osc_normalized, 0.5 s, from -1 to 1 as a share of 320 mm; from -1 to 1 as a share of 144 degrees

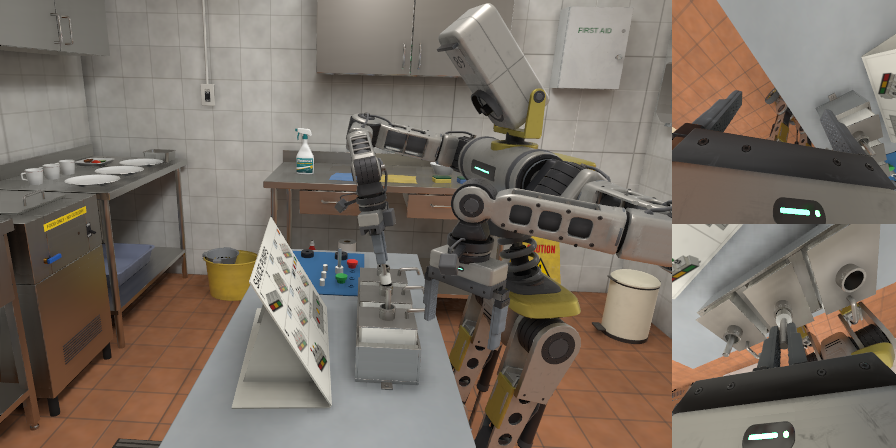R 343 5 211, -20 10 -97, -46 -89 0, 11. L 310 380 233, 1 0 -100, 55 -84 0, 110. Base. Camera 629 1033 607, -16 -94 -29, -99 16 2

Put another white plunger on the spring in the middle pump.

[-0.005, 0.003, -0.020, -0.005, -0.014, 0.000, 1.00, 0.000, 0.000, 0.000, 0.000, 0.000, 0.000, -1.00, 0.000, 0.000, 0.000]
